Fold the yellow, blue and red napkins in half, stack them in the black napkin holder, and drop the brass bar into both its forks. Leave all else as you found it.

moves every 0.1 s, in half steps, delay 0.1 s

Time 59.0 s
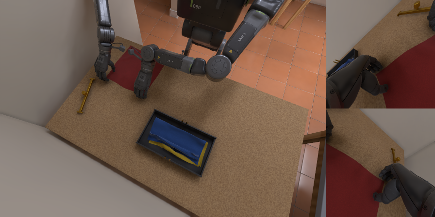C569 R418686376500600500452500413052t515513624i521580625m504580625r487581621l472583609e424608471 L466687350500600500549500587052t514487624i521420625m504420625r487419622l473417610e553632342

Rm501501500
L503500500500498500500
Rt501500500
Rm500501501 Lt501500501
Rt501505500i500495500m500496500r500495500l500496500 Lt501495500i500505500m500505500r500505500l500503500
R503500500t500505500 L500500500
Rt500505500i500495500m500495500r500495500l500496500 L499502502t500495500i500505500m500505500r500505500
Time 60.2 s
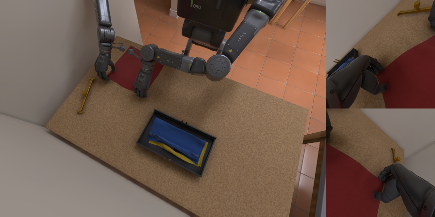C569 R419686376500600500452500413040t515518624i521573625m504571625r487570621l472574609e424608471 L466687350500600500548500588040t513484624i521428626m504430625r487430622l473423610e552633342

Rt500505500i500495500m500495500r500495500l501495500 Li500506500m500505500r500505500l500503500
R502502501t501506500i500495500m500495500r500495500l500495500 L503502500t501493500i500506500m500505500r500505500l500503500
R503502502t501506500i500495500m500495500r500495500l500495500 L504502501i500506500m500505500r500505500l500503500
R505502503t501507500i500494500m500495500r500495500l500495500 L505502503t501493500i500507500m500505500r500505500l500503500
R504502505t500508500i500494500m500495500r500495500l500494500 Lt501492500i500507500m500505500r500505500l500504500
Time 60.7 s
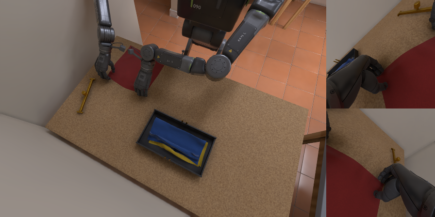C569 R419686377500600500452500413030t515521625i521567626m504564625r487562621l472566609e424608471 L466686351500600500548500588028t514480625i521435626m504438625r487438622l473428610e552633342

Rt501508500i500494500m500495500r500495500l500494500 L503502502t501492500i500507500m500505500r500505500l500505500
R503502502t501509499i500494500m500495500r500495500l500494500 L505504503t501492499i500509499m500505500r500505500l500505500
R503502502t500504499i500494500m500495500r500495500l500494500 Lt500492500i500510499m500505500r500505500l500506500
R504502505i500494500m500495500r500495500l500494500 L505504503t500493500i500510499m500506500r500505500l500506500
Ri500493500m500495500r500495500l500494500 L505504506t500494500i500511498m500506500r500506500l500506500
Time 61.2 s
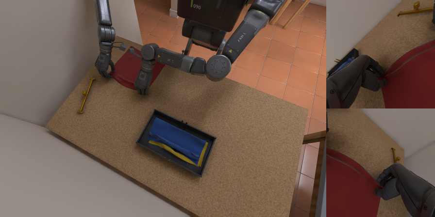C569 R419686377500600500452500413015t515527625i521559626m504556625r487554622l472556610e425608472 L467686351500600499548501588011t515470625i521441627m504445626r487445622l472436610e553633342

R505502506i500492499m500495500r500495500l500494500 Lt500493500i499512497m500506500r500506500l500506499
Ri500491499m500495500r500495500 L505502506t500493499m500501499r500505500l500506499
R504502505i500491498m500495500 Lt500492499l500506500
Rt501505499i500497499m500499499 Lt500494498i500503499m500503499l500507500
Rt501511498i499496498m500498498 Lt501489497i499506498m500504499l500507500
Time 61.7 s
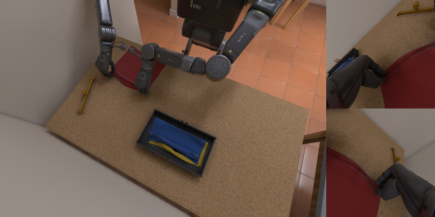C569 R420686378500600500452500412006t515528624i521549625m504549626r487547622l472550610e425608472 L467686352500600500548500588000t515464625i521449626m504449625r487453622l472445609e553633342

Rt501516496i499494497m500496498 Lt502485494i499509496m501506498
Rt501516496i500496498 Lt502483494i499510496
R500498500i500497499m500496499 Li499510496
Rt502513497i500496499
R500496500m500496499 L503498500
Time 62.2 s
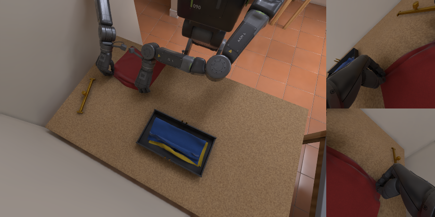C569 R420686378500600500452500413000t515536623i521545624m504547625r487547622l472549610e425608472 L467686352500600500548500588000t515464625i521450626m504450626r487453622l472451609e553633342

R501486498500498500500 L503490500500502500500e498490496
R503478500t501511496i498493497 L503480500e497486493
R504472498499496502500t501511496 L501474498e497484493
R506474499 L502474501502502501500
hold
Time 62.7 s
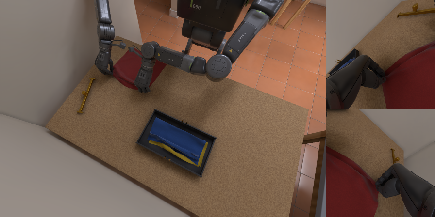C569 R420683378500600500453500412000t515539623i521547625m504545624r487547622l472549610e425606473 L467683352500600500549500587000t515464625i521450626m505451625r487453622l472451609e553631341

R502492501
hold
hold
hold
hold
R501488498t502510497i499493497m500499499r500501500
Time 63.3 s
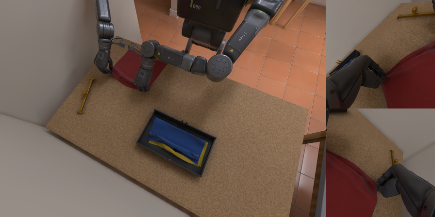C569 R420682378500600500453500412000t515539623i521547625m504545624r487547622l472549610e425606474 L467682352500600500550500587000t515464625i521450626m505451625r487453622l472451609e553630341

R501478496500502500500t501499499i501506501m499510501r499510501l499508501
R496472492t500484502i501523503m498526504r499521502l498523502
R494474491502502501500t500475501i501530501m499534503r500527501l500529500
R494482491t500478501i499521500m501521500r501519499
R499490494500502500500i499513499m502512498
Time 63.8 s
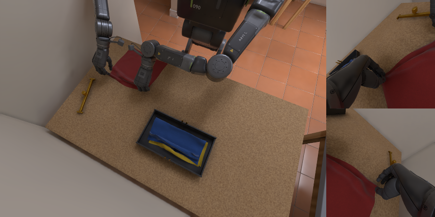C569 R419677377500600500452500412036t515521625i522572627m502573628r487571623l471575611e425606473 L467682352500600500550500587000t515464625i521450626m505451625r487453622l472451609e553630341

Ri500506499r501507499l501506499
Rm501503499
Rr500504500
R503502502t500507500i500495500m500495500r500495500l501497500
R506512502t500506500m500495500r500495500l500491500
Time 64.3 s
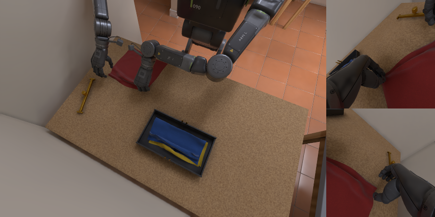C569 R418677376500600500452500412051t515514624i521580625m504580625r488580622l472583610e425606473 L467682352500600500550500587000t515464625i521450626m505451625r487453622l472451609e553630341

R509522504t500505500i500495500m500495500r500495500l500496500
R509530504t500504500i500495500m500495500r500496500l500497500
R508530503t500502500i500498500m500499500l500498500
R506528502t500499500i500499500m500499500r500499500l500501500
R504520501t500501500i500499500m500499500r500499500l500498500
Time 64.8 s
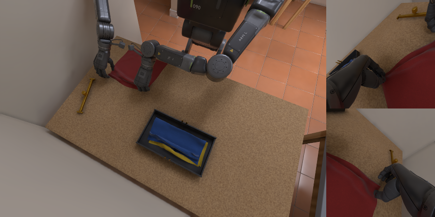C569 R420683377500600500452500413037t515521624i521572626m504573625r488573622l472575610e425608472 L467682352500600500550500587000t515464625i521450626m505451625r487453622l472451609e553630341

R503516502t500506499i500496499m500497499
R502514501t500502500i500499500m500498500
hold
hold
hold
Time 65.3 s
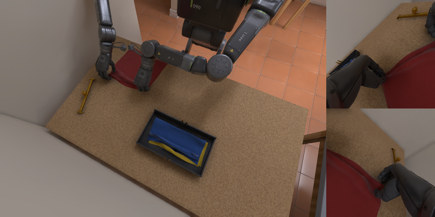C569 R420686377500600500452500412032t515523624i521570625m504571625r488572622l472574610e425609471 L467682352500600500550500587000t515464625i521450626m505451625r487453622l472451609e553630341

Rt500502500i500497500m500496500r500496500l500497500
Rt500503500i500495500m500495500r500495500l500496500
Rm500495500r500495500l500496500
Rt500504500i500494500m500495500r500495500l500495500
Rt500504500i500494500m500495500r500495500l500494500
Rt500504500i500493499m500495500r500495500l500494500
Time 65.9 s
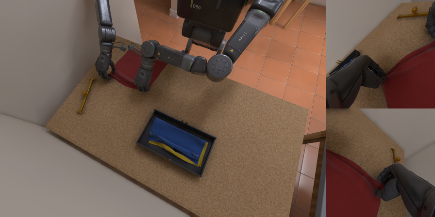C569 R420686377500600500452500412025t515526624i521568626m504564625r488565622l472568610e425609471 L467682352500600500550500587000t515464625i521450626m505451625r487453622l472451609e553630341

R504502505503498500500t500504500i500491499m500495500r500494500l501494500
Rt500504500m500495500r500494500l501494500
Rt500504500i500493499m500495500r500494500l500494500
R503502502t500504500i500492499m500494500r500494500l500494499
Rt500504500m500494499r500494500l500494499
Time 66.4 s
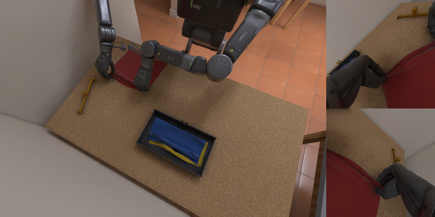C569 R420686377500600500452500412012t515532624i521561626m504556626r488556622l472558610e425608471 L467682352500600500550500587000t515464625i521450626m505451625r487453622l472451609e553630341

Rt500504500i499493499m500494499r500494500l500494500
Rt500504500i499493499m500495500r500494500
Rt500504500i500493499m500496500l500495500
Rt500505500i500493499m500496500
Rt500505500i500493499
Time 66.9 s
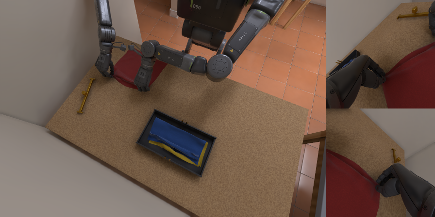C569 R420686377500600500452500412000t515537625i521554626m504549626r488548622l472550609e425608471 L467682352500600500550500587000t515464625i521450626m505451625r487453622l472451609e553630341

Rt500506500i500494499
hold
Rt500509497i499494498m500496498
Rt500514495i498491497m500495497
R503504502t501519493i498489496m501493497
Rm501494497
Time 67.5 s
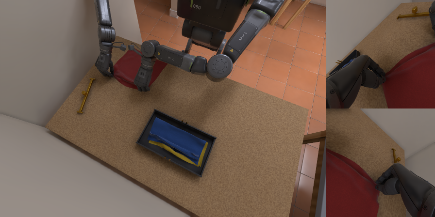C569 R420686377500600500452500412000t515538625i521552626m503548626r488547622l472549609e425608471 L467682352500600500550500587000t515464625i521450626m505451625r487453622l472451609e553630341

hold
hold
hold
R502490501 L501484498
R503474502 L503470500
R503448502500498500500 L502450501500502500500
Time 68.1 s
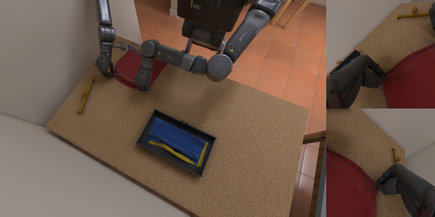C569 R420685377500600501452501412000t515539625i521551626m504548626r488547622l472549609e425608472 L467679352500600500550500587000t515464625i521450626m505451625r487453622l472451609e553629340

R505426503501496498500 L503438502501504498500
R505410503503494500500 L503424502501506498500e493452485
R505404503503492500500 L503420502501506498500e491434482
R505404503503492500500 L502422504503508500500e492426480
R505412503503492500500 L502428501504506498500e491426484
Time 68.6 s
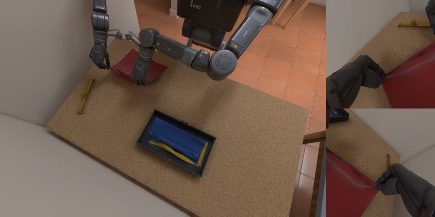C569 R420665378501600502457502410000t515539625i521551626m504548626r488547622l472549609e426602476 L467663353501600501553498585000t515464625i521450626m505451625r487453622l472451609e551618337

R505430503503494500500 L502442501e491442492
R503450502501496498500 L502456501501504498500
R503472502501498498500 L503478502
hold
R503496500 L503498500
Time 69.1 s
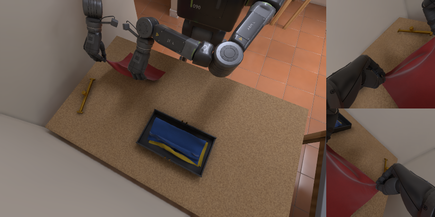C569 R421655379502600504460504409000t515539625i521551626m504548626r488547622l472549609e426601478 L467654353502600503556497583000t515463625i521450626m505451625r487453622l472451609e551610335

hold
hold
hold
R503484500 L503486500e497486500
R503468500 L503470500e497466498
R503436500 L503442500e495436497
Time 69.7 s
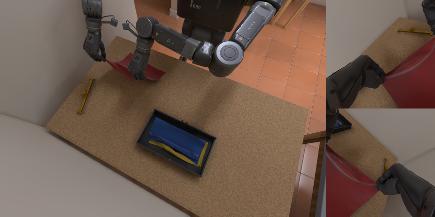C569 R421652378502600503459504409000t515539625i521551626m504548626r488547622l472549609e426600478 L467652353502600503556497583000t515463625i521450626m505451625r487453622l472451609e551607335

R503410502 L503420502e497414498
R502386501 L502398501e498396503
R506376499 L504388501e503394507
R507374493 L507384493e509392511
R510376485499498502500 L512386486499500502500e518392513
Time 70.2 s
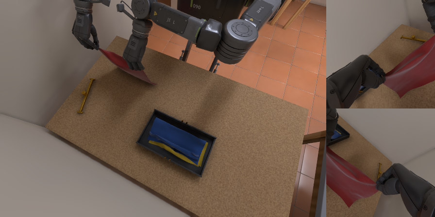C569 R421627378502600503459504409000t515539625i521551626m504548626r488547622l472549609e425598474 L467630353502600503556497583000t515463625i521450626m505451625r487453622l472451609e552584335

R517378473 L517388473e528404509
R526388459496500502500 L525398461496500502500e535428502
R533412445493500503500e488476423 L533420445495498504500e541456490
R540440433493500503500 L541448434492498504500
R546468420492500504500 L548472421492500504500
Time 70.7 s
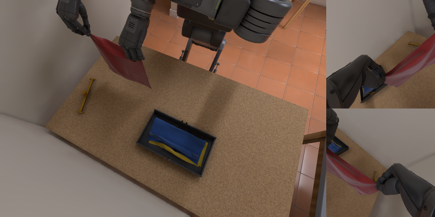C569 R426604368500600499460499408000t515539625i521551626m504548626r488547622l472549609e421593457 L473609342499600499555501583000t515463625i521450626m505451625r487453622l472451609e561568333

R555488407489500505500 L554488408491500506500
R558498399488500506500 L558496399491500506500
R561500394489500505500 L560500396490500508500
R561498394488500504500 L561498394490500508500
R561498394487498505500 L563498395488498506500
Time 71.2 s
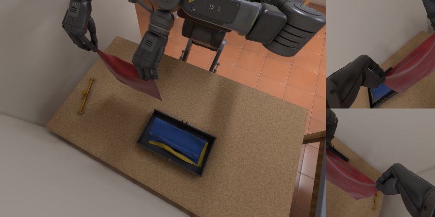C569 R439602343496600492460491409000t515539625i521551626m504548626r488547622l472549609e423592434 L485607318494599491555510583000t515464625i521450626m505451625r487453622l472451609e579572324

R563498392487498505500e526490411 L564498394488498506500
R563498392487500505500e533488406 L563500395488500506500
R563496392487500505500 L563498392490500508500
R563498392487500505500 L563498392490500508500
R561498394487500505500 L561498394490498508500
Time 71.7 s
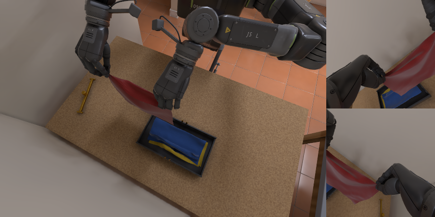C569 R453602316492598482462480410000t515539625i521551626m504548626r488547622l472549609e431591412 L499607291489598483554521582000t515464625i521450626m505451625r487453622l472451609e597578319

R561498394487500505500 L563498395488498506500
R561498394487500505500 L563498395488498506500m500504498
R561498394487498505500 L561496394488500506500e547518499
R557500401488500506500 L557498401490500508500e543518501
R551500409488500506500e569492436 L553500410490500508500e532514500
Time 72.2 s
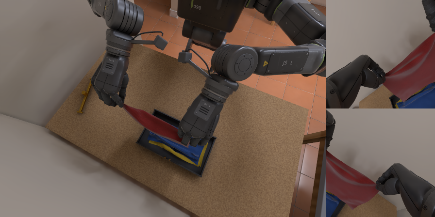C569 R467603290488595473463470412000t515539625i521551626m504548626r488547622l472549609e446590392 L513607266483595474552530580000t515464625i521450626m504451625r487453622l472451609e610583318

R545508422489500505500e564498447 L546510423491500506500
R536516435491500503500e554504457 L537516436492500504500
R527532451 L527530451
R520542465497500500500 L521542466497498500500
R516542484 L517542485500498500500
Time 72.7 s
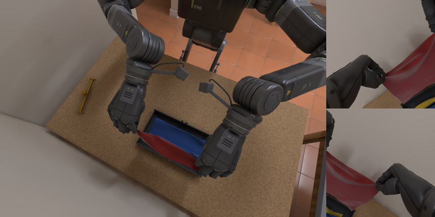C569 R475608274486594468464465414000t515539625i521551626m504548626r488547622l472549609e458591381 L522613250481593470551536578000t515464625i521450626m504451625r487453622l472451609e614588318

R516546509501500498500 L517546507502500497500
R520550534507500497500 L519550533505500496500
R523552550511500495500 L525554552509500494500
R528558561511500495500 L528558561512500494500
R530562565512500494500e476528517 L531562563512500494500
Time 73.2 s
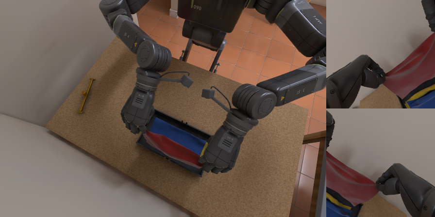C569 R481621281488595473463470412000t515539625i521551626m504548626r488547622l472549609e455598383 L527626257484595475551530580000t515464625i521450626m504451625r487453622l472451609e621593319

R532566566513500495500e477526518 L532564566510500492500
R532566566513500495500e480528518 L531566568510500492500
R532570569512500496500e480532518 L531568568512500494500
R532568569511500495500 L531570568512500494500e535516512
R532568566513500495500 L532568566512500494500
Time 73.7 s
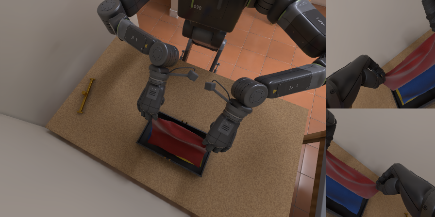C569 R489638297492598482462480410000t515539625i521551626m504548626r488547622l472549609e450606388 L536643273489598483553520583000t515464625i521450626m504451625r487453622l472451609e631598321

R530562562512500494500 L530560562510500492500
R522548549509500497500 L523548550509500494500
R515534535507500497500 L516534536506500495500
R507516517 L506516519
hold
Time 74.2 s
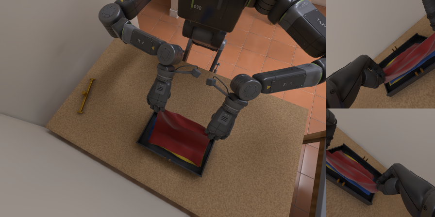C569 R495649307495599488461487409000t515539625i521551626m504548626r488547622l472549609e448612390 L541654283493599489553513584000t515463625i521450626m504451625r487453622l472451609e635601323

R499498504
hold
L500496503
hold
hold
R498498503
hold
hold
R498498503
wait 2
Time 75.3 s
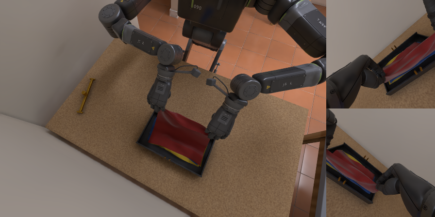C569 R494649308495599489461488409000t515539625i521551626m504548626r488547622l472549609e448612390 L541654283493599489553512584000t515463625i521450626m504451625r487453622l472451609e635601323

hold
R494506491497500500500 L495504494499500502500
R489516478493500503500 L491510484495500504500
R481532460489500505500 L486522468490500508500
R477544445484500506500 L482528456486500510500
R472552435481500506500 L478534448483502510500
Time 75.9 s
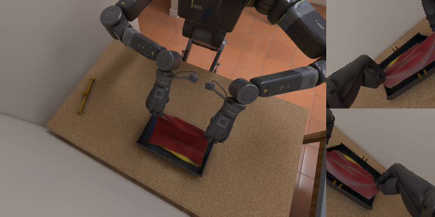C569 R491654300493598483462481410000t515539625i521551626m504548626r488547622l472549609e450615390 L539658277489598484553519583000t515463625i521450626m504451625r487453622l472451609e634604323

R470556431480500508500e524530490 L477536445480502511500
R470556431480500508500e528530488 L475542441480500511500
R472556432480498508500e532532486 L475548441482500512500
R475556441481500506500e534536487 L477552445483498510500
R479554454484504506500e535534488 L483552454487496508500
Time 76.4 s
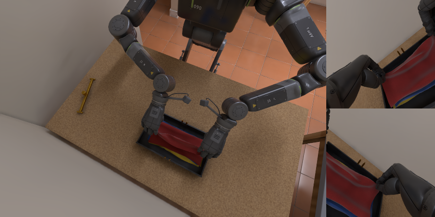C569 R484668283487594469464466413000t515539625i521551626m504548626r488547622l472549609e456623387 L533669262481594471551535579000t515464625i521450626m504451625r487453622l472451609e627614322

R488550475491508503500e533530491 L489548473492492504500
R493544493496510502500 L499544492496490502500
R497538505500510500500 L503536502500490500500
R497532508500510500500 L504532505501490498500e487516501
R498520506 L502520504
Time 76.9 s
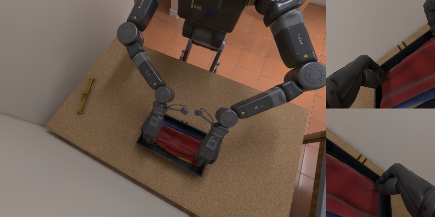C569 R482679280483593467458462417000t515539625i521551626m504548626r488547622l472549609e462629385 L532679259482593467544538581000t515464625i521450626m504451625r487453622l472451609e623621322

L500508503500496500500
hold
hold
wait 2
L498496503
hold
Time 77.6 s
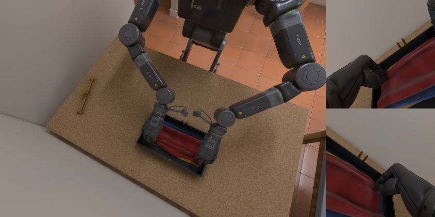C569 R482680280482593467457462418000t515539625i521551626m504548626r488547622l472549609e463629385 L532681259482593467543537582000t515464625i521450626m504451625r487453622l472451609e622622322

hold
R497498500t501516494i500492497m501496498r500501500l500502500 L497496500t502485495i499508497m500502498r500499500l500498500
R497496498t500506497i500501500m500504499r499508500l499507501 L497496498t501494498i500499500m500495500r500492500l500493501
R495496497t500495499i500508500m500512499r500513500l499516501 L495494497t501504499i500490500m500487500r500488500l499487501
R498494496t500491499i500514500m500515500r500515500l501512500 L495494497t500507500i500487500m500486501r500485500l500487500
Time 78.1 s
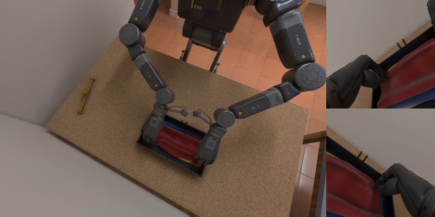C569 R482680279482593467457462418000t515539624i521553626m504552625r487554622l471556610e463629385 L532680258482593467543537582001t515462624i521447626m504446625r487446622l472444610e622622322

R498494496t500489500i500515499m500513500r500511500l501510499 L495494497t500509500i500487499m500489500r500489500l500492500
R498492496501500498500t500499500i500502499m500501500r500499500l501499499 L495492497t500502501i500497500m500499501r500497500l501497499
R497486498t500498500i500502500m500502500r500502500l500503500 L497484498501500498500t500503500i500497500m500498500r500497500l501495500
R497474500505500496500t500498500i500502500m500503500r500503500l500504500 L497474500504500498500t500503500i500498500m500498500r500497500l501495500
R499456502508500496500t500495500i500505500m500505500r500506500l500506500 L499458502509500494500i500496500m500496500r500496500l500495500
